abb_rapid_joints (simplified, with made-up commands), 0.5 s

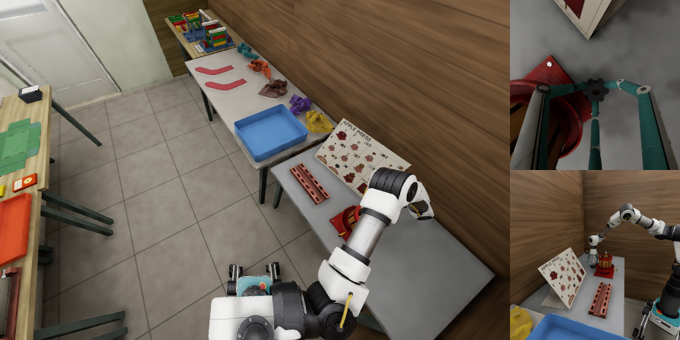R joints 125 28 125 91 54 46 -148, 409 -693 43, 0 0 -100, -61 -79 0, 33, tips 0 -22 199, 21 13 199, -19 12 200. Torso joints 292. Base. Camera 118 -14 1047, 52 -1 -85, -3 -100 -1
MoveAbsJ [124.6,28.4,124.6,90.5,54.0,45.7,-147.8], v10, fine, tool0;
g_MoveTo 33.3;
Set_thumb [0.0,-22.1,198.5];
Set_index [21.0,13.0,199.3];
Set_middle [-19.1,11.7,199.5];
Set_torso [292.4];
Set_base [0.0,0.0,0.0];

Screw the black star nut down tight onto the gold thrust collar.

MoveAbsJ [126.6,26.4,121.8,90.9,52.3,48.5,-146.4], v60, fine, tool0;
g_MoveTo 18.7;
Set_thumb [0.0,1.9,190.5];
Set_index [-9.0,-6.0,186.3];
Set_middle [11.9,-7.3,185.5];
